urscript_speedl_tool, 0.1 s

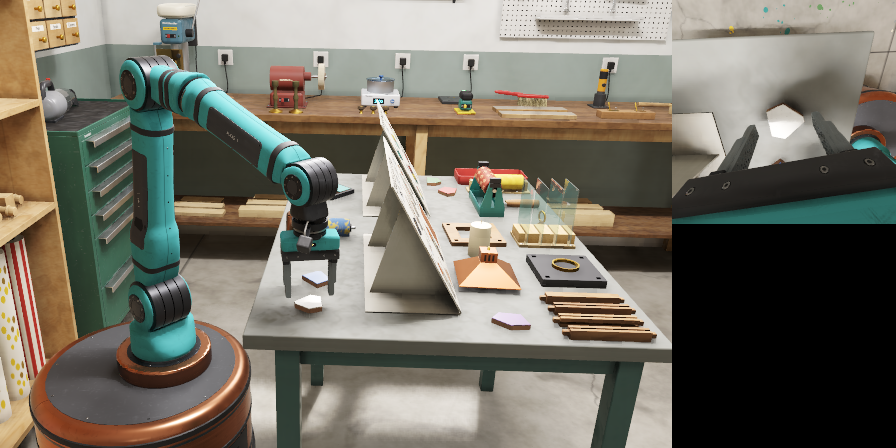R -44 557 1099, 0 100 0, -99 0 -16, 75. Base. Camera 600, 1 36 93, 100 -2 0

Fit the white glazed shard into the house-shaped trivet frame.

speedl(in_tool([-0.003, 0.008, 0.074, 0.07, 0.04, 0.09]), a=5)
rq_move(105)
set_base([0.000, 0.000, 0.00])
